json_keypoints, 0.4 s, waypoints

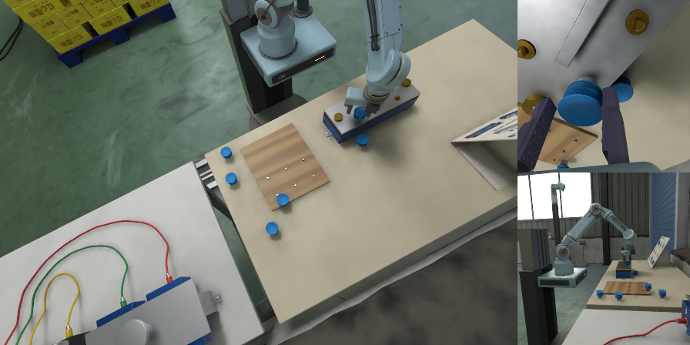R 564 72 109, -3 -1 -100, 66 75 -2, 49. Base. Camera 899 -348 837, -40 3 -92, 42 90 -15
{"arm": {"points": [566.8, 73.4, 229.4, 541.2, 46.5, 110.2, 586.2, 98.3, 108.6]}, "base": [0.0, 0.0, 0.000]}

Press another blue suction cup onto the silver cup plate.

{"arm": {"points": [605.9, 66.2, 261.9, 575.4, 42.5, 142.8, 615.1, 102.0, 142.3]}}
